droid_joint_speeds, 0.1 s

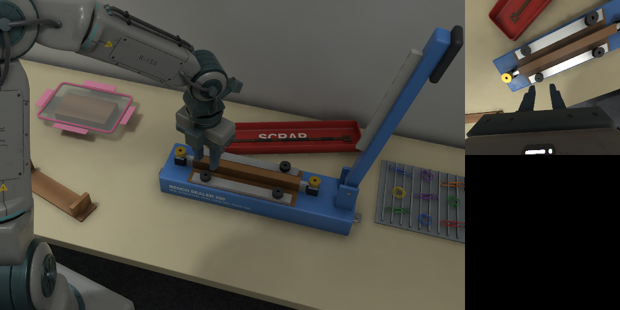R joints -29 26 -54 117 27 50 147, 472 -112 141, 1 0 -100, -13 -99 0, 29. Torso joints 497. Base. Camera -138 -466 951, 60 29 -75, 45 -89 2

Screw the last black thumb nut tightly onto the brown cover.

[0.05, -0.48, -0.03, -0.16, -0.56, 0.35, -0.79, 0.74, 0.000, 0.000, 0.000, 0.00]
